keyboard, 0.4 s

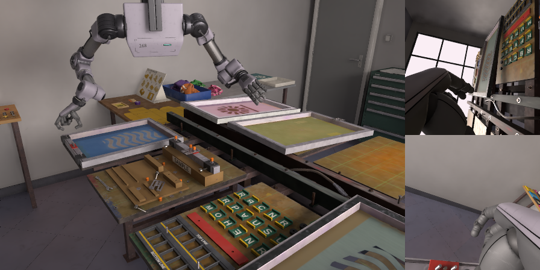R -663 549 1480, 3 100 -4, -99 2 -17, 32, tips 15 15 110, 24 78 111, 5 44 75, -11 40 66, -27 38 59. L 252 386 1407, 62 74 -28, 13 26 96, 96, tips 15 12 123, 26 -105 124, 5 -106 125, -16 -106 122, -40 -102 103. Base. Camera 668, 0 36 93, 100 0 0

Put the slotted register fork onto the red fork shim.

R> x1 B 14 25 0.0
